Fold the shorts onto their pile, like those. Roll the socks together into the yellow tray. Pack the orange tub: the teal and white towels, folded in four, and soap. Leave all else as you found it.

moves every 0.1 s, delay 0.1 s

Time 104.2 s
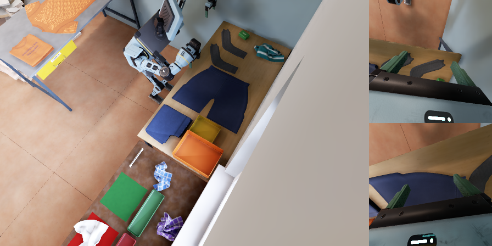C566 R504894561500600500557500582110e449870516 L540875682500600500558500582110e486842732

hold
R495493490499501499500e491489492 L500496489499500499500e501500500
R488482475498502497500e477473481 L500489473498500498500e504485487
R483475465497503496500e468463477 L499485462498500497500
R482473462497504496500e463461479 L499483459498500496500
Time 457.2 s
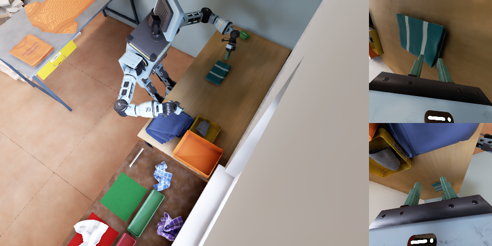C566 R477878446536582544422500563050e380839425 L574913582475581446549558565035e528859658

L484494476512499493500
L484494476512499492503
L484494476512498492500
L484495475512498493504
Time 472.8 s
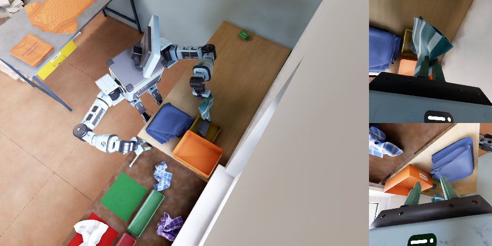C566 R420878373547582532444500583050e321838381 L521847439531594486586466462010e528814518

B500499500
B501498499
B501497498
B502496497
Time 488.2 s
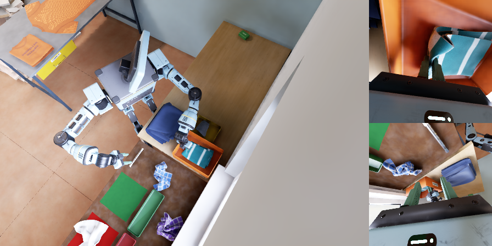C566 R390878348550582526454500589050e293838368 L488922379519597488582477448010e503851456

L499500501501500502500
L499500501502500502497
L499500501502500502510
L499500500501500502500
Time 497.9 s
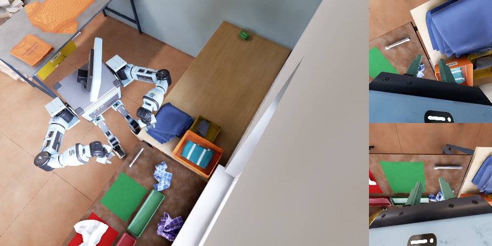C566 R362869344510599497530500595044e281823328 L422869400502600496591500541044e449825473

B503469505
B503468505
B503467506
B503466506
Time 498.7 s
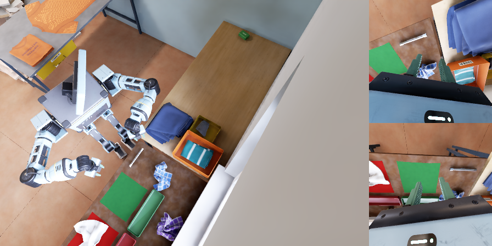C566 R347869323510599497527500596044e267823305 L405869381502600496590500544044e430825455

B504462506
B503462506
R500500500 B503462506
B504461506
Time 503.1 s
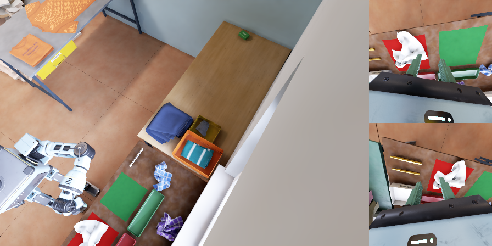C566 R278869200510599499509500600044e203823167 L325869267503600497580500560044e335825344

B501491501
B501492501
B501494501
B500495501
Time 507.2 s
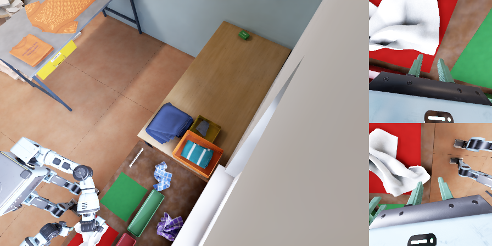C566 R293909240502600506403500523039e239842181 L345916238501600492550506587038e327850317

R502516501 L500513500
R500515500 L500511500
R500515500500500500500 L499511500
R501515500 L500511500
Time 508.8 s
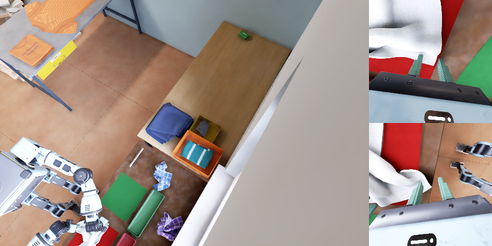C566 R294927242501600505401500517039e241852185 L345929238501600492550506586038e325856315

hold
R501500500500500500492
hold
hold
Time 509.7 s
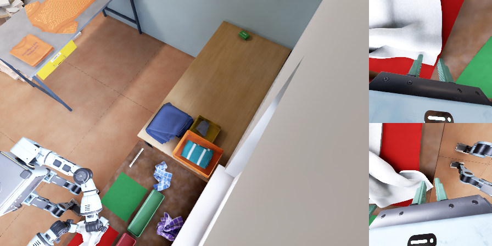C566 R294927242501600505401500517023e241853185 L345929238501600492550506586038e325856315

R500500500500500500492
hold
R500500500500500500503
hold
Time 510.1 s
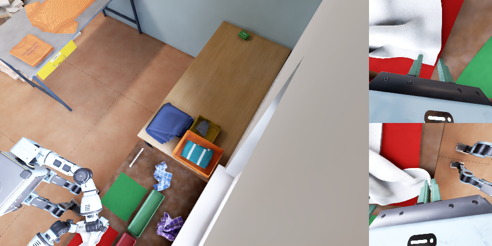C566 R294927242501600505401500517007e241853185 L345929238501600492550506586038e325856315

R500500500500500500495
hold
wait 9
L499501500
L499502500
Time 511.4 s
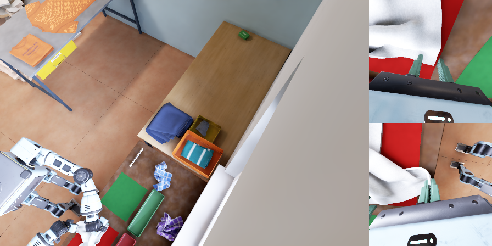C566 R294927242501600505401500517003e241853185 L345929238501600492550506586038e325856315

L500502500
L500502500
L500502500
L500502500
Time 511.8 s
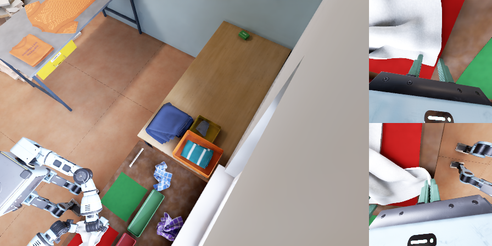C566 R294927242501600505401500517003e241853185 L345930238501600492550506586038e325857315

L500502499
L500502499
L500502500500501499500
R500500500
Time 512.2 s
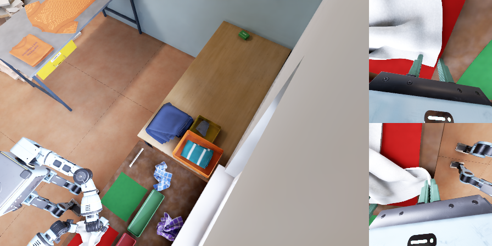C566 R294927242501600505401500517003e241853185 L345930238501600492550506586038e325857314

L500502500500500500500
hold
hold
L500502500500500500495
hold
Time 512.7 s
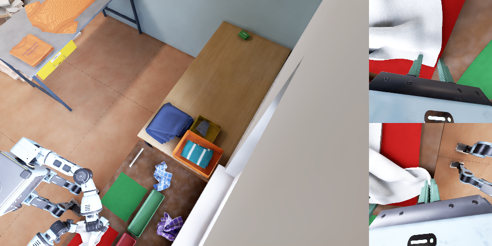C566 R294927242501600505401500517003e241853185 L345930238501600492551506586038e325857315

L500502500500500500491
hold
L500502501499500500495
hold
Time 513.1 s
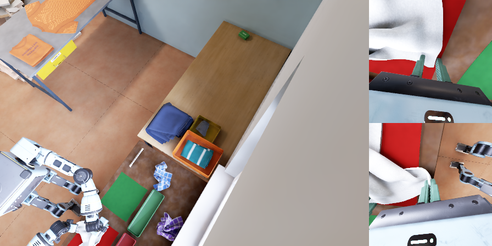C566 R294927242501600505401500517003e241853185 L345930237501600491551507586024e325857315

L501503502500500501495
hold
L501503502500500500496
hold
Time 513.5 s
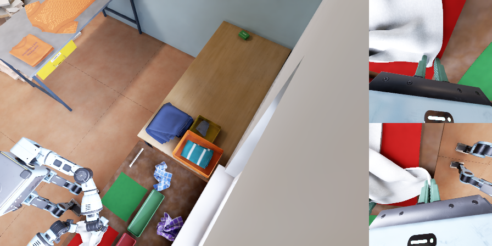C566 R294927242501600505401500517003e241853185 L345930237500599490551509585016e325857316

L501502501500500500495
hold
L500503501500499501497
hold
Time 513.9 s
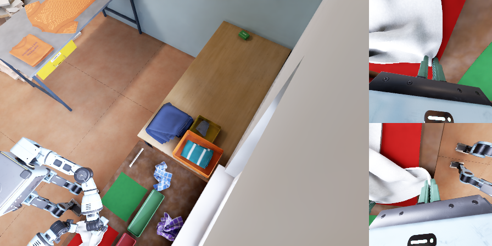C566 R294927242501600505401500517003e241853185 L345930237500599489551509585010e325857316

L500502501500500500497
hold
L501503502499500500500
L501502502499500501500
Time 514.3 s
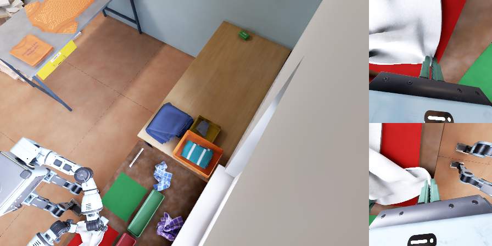C566 R294927242501600505401500517003e241853185 L345930237500599488551510586006e326857316

hold
L500503501500500500490
hold
hold
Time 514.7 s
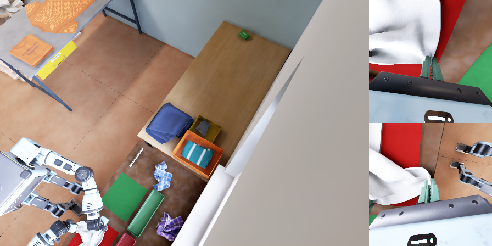C566 R294927242501600505401500517003e241853185 L345930238499599487551512585005e326858317

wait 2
R500487496502503500500 L501487501501496501500
R499473492504505499500e491485488 L501472501500492502500
R499468491504506499500e489482486 L502463499499490503500
R499470491504507499500e489486487 L501465500500490504500
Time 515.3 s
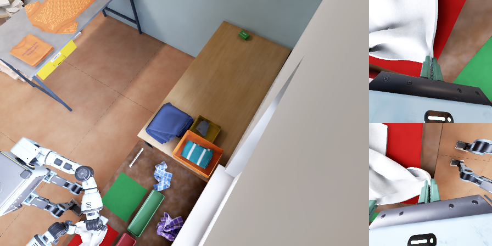C566 R294921240502600507402500521003e239850182 L345924238499599487545512588005e327855319

R499470491505507500500e488487487 L501465500500490503500
R500469490505506499500 L501465501500490503500
R499471489503505498500 L500467502499488503500
R498471488503504498500 L499470503499486503500
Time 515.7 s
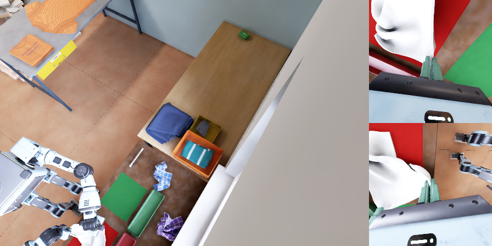C566 R294908236505599514405500530003e234844177 L346908238496599487531514594004e329848320

R497471488503503498500 L498471504499486503500
R498471487503503497500 L498471504499486503500e503484509
R498472487503504497500 L497472504499486503500
R499472487502504497500 L497471504499486503500
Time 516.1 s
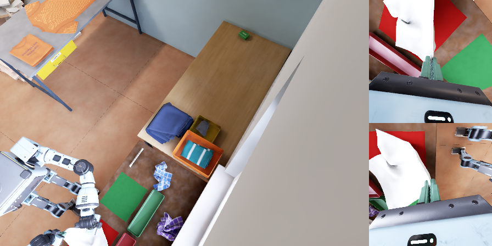C566 R293895230509598518407502535003e227839172 L345895240495599484510517598004e330841324

R499472487502503497500 L497472504499486503500
R499471487503503497500e485486492 L497471503499486503500
R499471487503503497500 L496471504499486503500
R500471487503503497500 L496471504498486503500
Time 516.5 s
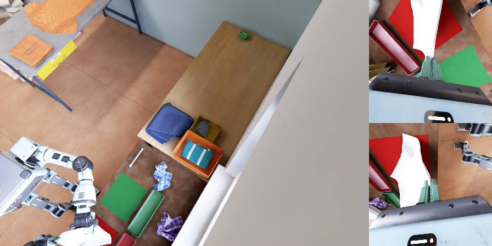C566 R292882224515597521409505540003e221833168 L344882242494598481488518598004e331836327

R500472487503504497500 L496471504498486502500
R501471487503504497500 L495471504499486503500e500483506
R501471487503503497500 L495471504499486503500
R501471488502503497500 L495471504499486503500
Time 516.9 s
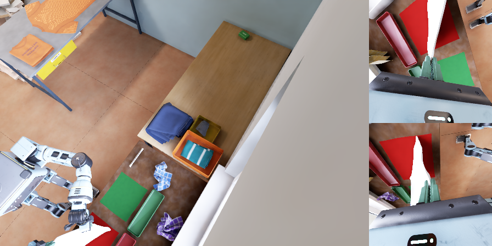C566 R292869219521595525411508545003e215829165 L342869243495597478467519592004e332830331

R502472490501503496500 L493471507498487502500
R502472492501502495500e493489499 L492471512497487502500
R503471494501501495500e493489499 L492471514496487502500
R503470495501501495500e495489500 L491471513496488502500
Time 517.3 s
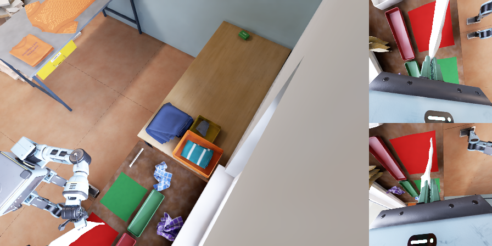C566 R293856214528592526414512549003e211825165 L339856247496596474448521583004e332824335

R504471494501502495500e495490500 L491471512497488502500
R504471494501502494500e495491500 L490470512497487502500
R504471494501501494500e497490501 L489470512497487502500
R505472495501501494500 L489471512497488502500
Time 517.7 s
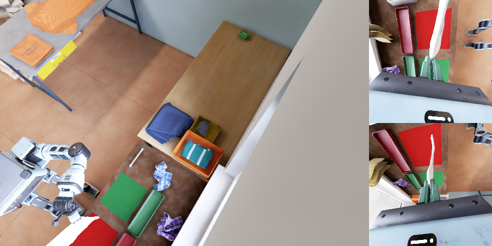C566 R294843212536589527416518551003e209821165 L334843253499595468432523570004e331818343

R506471496501501495500 L489471512496488502500
R506473496501501495500 L490473511496488502500
R503483497 L494484506498493501500e496488508
R501495498500501499500 L498495502e498493501
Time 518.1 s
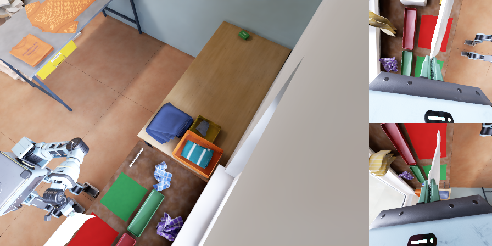C566 R297830210543586528418524552003e209817166 L330831258503593463420525555004e330813348

hold
hold
hold
L501500501500499500500
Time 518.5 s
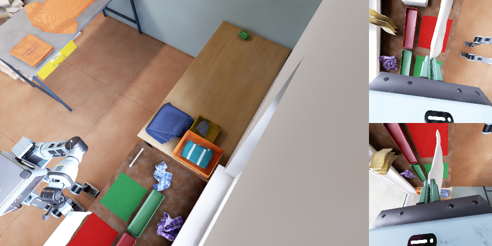C566 R297829209544585528419524553003e209816166 L329830258503593463419524554004e329812348

hold
L500500500
hold
hold
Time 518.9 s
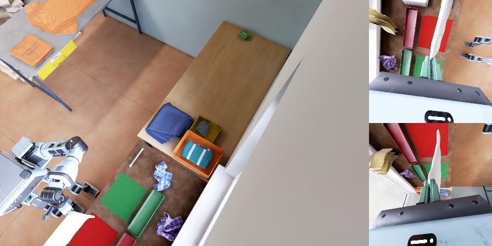C566 R297829209544585528419524553003e209816166 L329830258503593463419524553004e329812349

hold
hold
hold
hold
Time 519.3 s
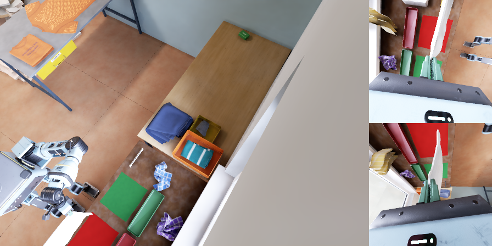C566 R297829209544585528419524553003e209816166 L329830258503593463419524553004e329812348

hold
hold
hold
hold
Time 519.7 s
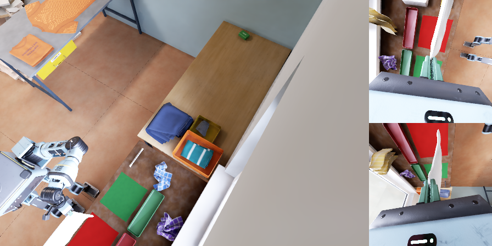C566 R297829209544585528419524553003e209816166 L329830258503593463419524553004e329812348

hold
hold
hold
hold
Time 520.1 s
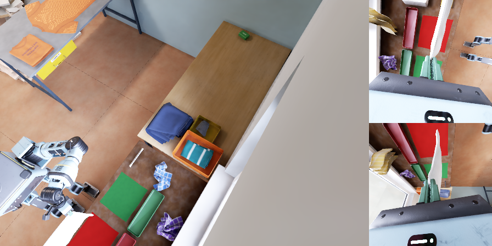C566 R297829209544585528419524553003e209816166 L329830258503593463419524553004e329812348

hold
hold
hold
hold
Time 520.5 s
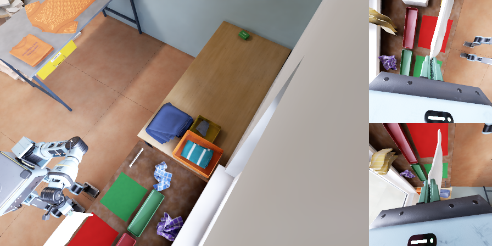C566 R297829209544585528419524553003e209816166 L329830258503593463419524553004e329812348

hold
hold
hold
hold
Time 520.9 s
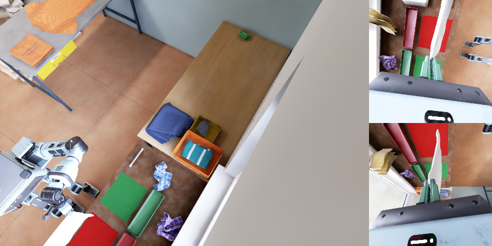C566 R297829209544585528419524553003e209816166 L329830258503593463419524553004e329812348

hold
hold
hold
hold
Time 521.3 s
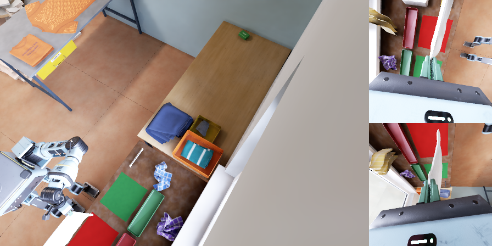C566 R297829209544585528419524553003e209816166 L329830258503593463419524553004e329812348

hold
hold
R497495502 L498494502
R494490504 L495489504
R493488504 L494487505
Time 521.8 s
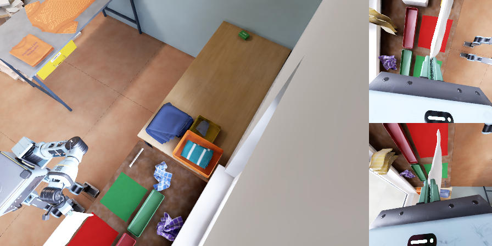C566 R297828210544585528419524553003e209816166 L329829258503593463419524553004e329811349

R493489504 L494489506
R493489504 L494488505
R494490504 L495489504500499500500
R496494502 L497493503
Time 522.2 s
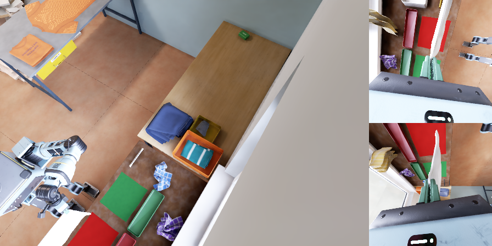C566 R294823212544585528419524553003e208814166 L326823261504593463419524553004e328809349

hold
R500499499
hold
hold
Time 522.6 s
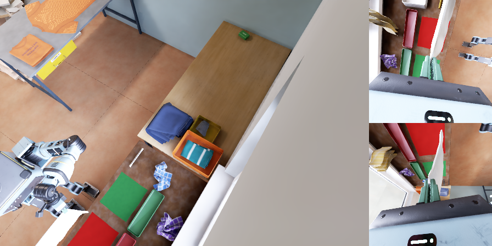C566 R293822212544585528419524553003e208813166 L325822261504593463419524553004e328808349

hold
hold
hold
hold
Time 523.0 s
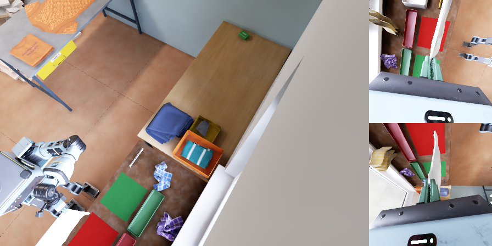C566 R293822212544585528419524553003e208813166 L325822261504593463419524553004e328808349

B500501500
B500503500
B500505500
B500507500
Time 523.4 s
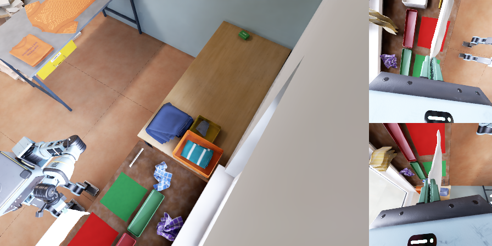C566 R293822213544585528419524553003e209813167 L325822262504593463419524553004e328808350

B501508500
B501510500
B501512500
B500514500
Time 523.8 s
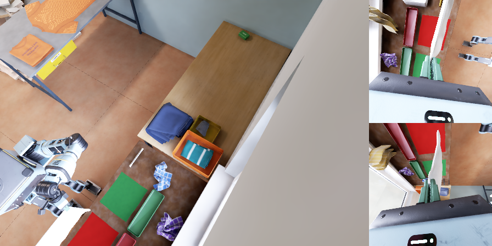C566 R295822216544585528419524553003e211813170 L327822264504593463419524553004e330808353

B500516500
B501517500
B501519500
B501520500
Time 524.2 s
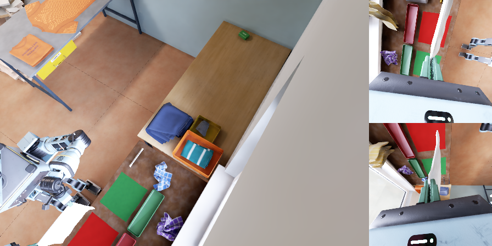C566 R299821221544585528419525553003e215813175 L331822270504593463419525553004e334808358

B501522500
B501524500
B501525500
B502526500
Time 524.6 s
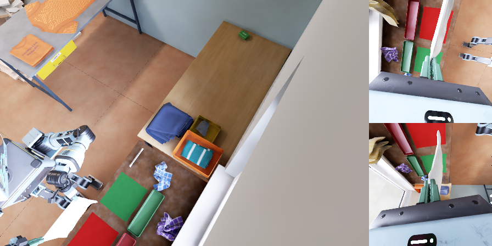C566 R305822229544585528419524553003e220813183 L337822278504593463419524553004e340808366

B502528500
B501529500
B501530500
B501532500
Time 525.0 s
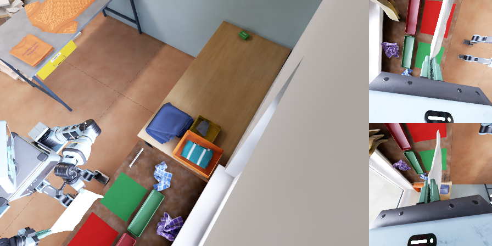C566 R312822239544585528419524553003e228813193 L345822288504593463419524553004e347808376

B502533500
B502534500
B502535500
B502536500
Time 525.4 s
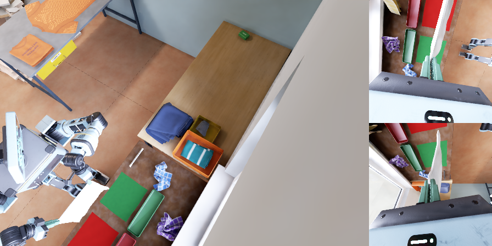C566 R321822251544585528419524553003e236813205 L353822300504593463419524553004e356808388

B501536500
B501537500
B502538500
B502538500
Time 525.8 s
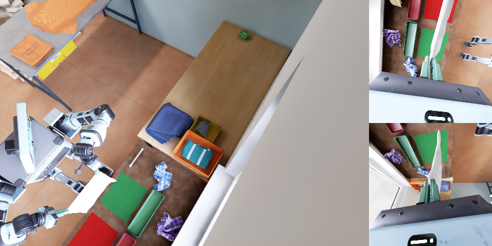C566 R330822264544585528419524553003e246813218 L362822313504593463419524553004e365808401

B502538500
B502539500
B502540500
B502540500
